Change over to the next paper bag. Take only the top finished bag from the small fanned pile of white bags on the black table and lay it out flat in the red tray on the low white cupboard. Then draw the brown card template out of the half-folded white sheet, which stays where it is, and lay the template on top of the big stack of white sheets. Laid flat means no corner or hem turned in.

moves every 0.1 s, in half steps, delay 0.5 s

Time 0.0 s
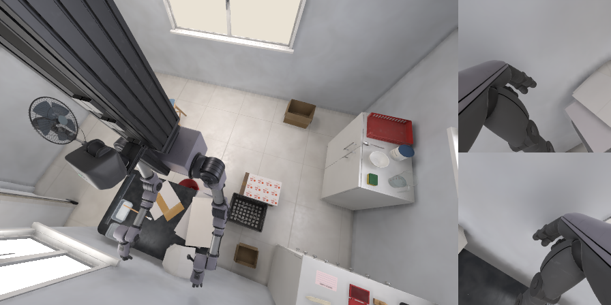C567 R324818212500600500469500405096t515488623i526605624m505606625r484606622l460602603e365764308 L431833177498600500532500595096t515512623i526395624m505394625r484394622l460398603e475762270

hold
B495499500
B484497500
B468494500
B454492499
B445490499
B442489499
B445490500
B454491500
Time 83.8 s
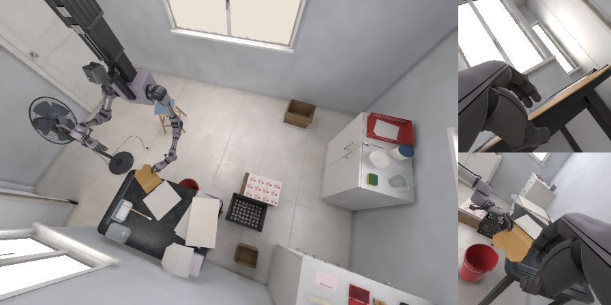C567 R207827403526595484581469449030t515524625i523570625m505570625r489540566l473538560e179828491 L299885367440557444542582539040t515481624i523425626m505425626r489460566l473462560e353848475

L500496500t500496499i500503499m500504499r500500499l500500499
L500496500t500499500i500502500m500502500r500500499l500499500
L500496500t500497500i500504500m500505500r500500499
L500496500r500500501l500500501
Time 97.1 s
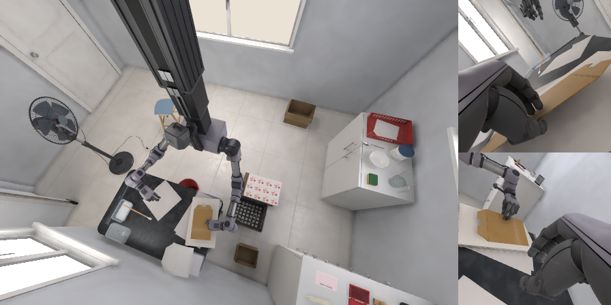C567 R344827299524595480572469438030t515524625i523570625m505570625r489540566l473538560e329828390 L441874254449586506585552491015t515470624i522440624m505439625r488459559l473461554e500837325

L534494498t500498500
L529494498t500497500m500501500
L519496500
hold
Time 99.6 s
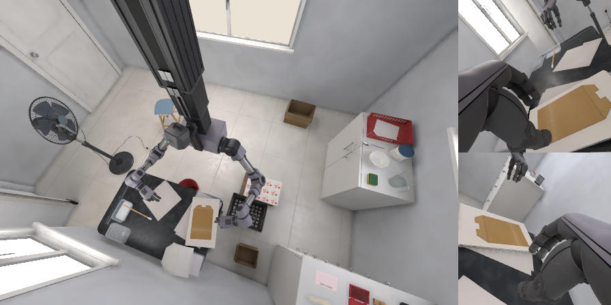C567 R344827299524595480572469438050t515514625i523580625m505580625r489540566l473538560e329828390 L471827259465594497593535508051t515486624i524420625m505420625r489460566l473462559e542819328

hold
hold
R502498499
hold
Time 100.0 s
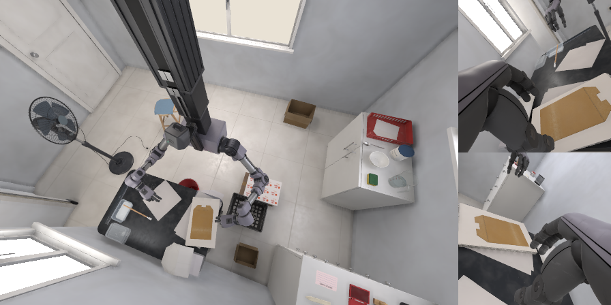C567 R344827299523595480572469438065t515507625i524586625m505586625r489540566l473538560e329828390 L472825259466594497593534510065t515493624i524413625m505413625r489460566l473462559e544817328

hold
hold
hold
hold
hold
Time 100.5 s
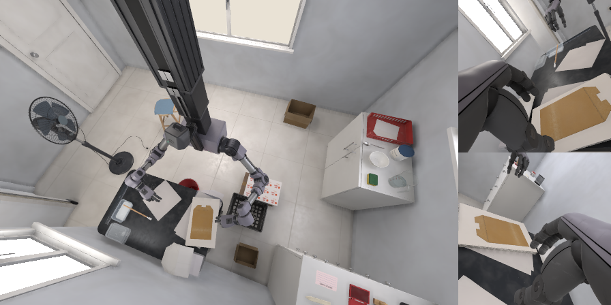C567 R344827299524595480572469438065t515506625i524586625m505587625r489540566l473538560e329828390 L472825259466594497593534510065t515493624i524413625m505413625r489460566l473462559e544817328

hold
hold
hold
hold
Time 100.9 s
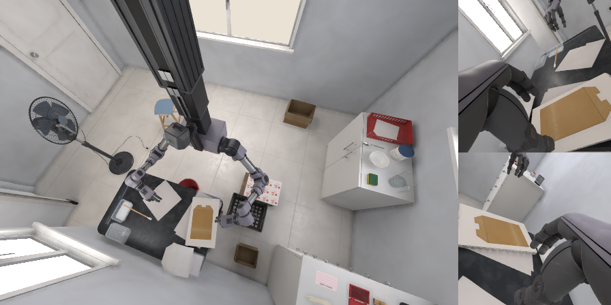C567 R345827299524595480572469438065t515506625i524586625m505587625r489540566l473538560e329828390 L472825259466594497593534510065t515493624i524413625m505413625r489460566l473462559e544817328

hold
hold
hold
hold
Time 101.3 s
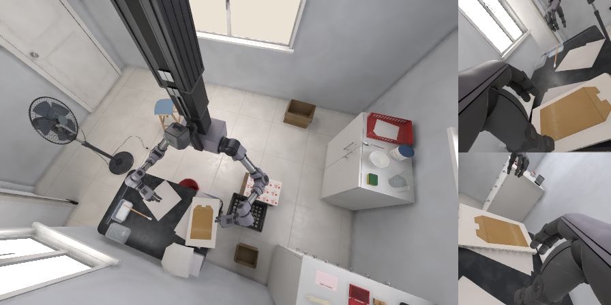C567 R345827299524595480572469438065t515506625i524586625m505587625r489540566l473538560e329828390 L472825259466594497593534510065t515493624i524413625m505413625r489460566l473462559e544817328

done
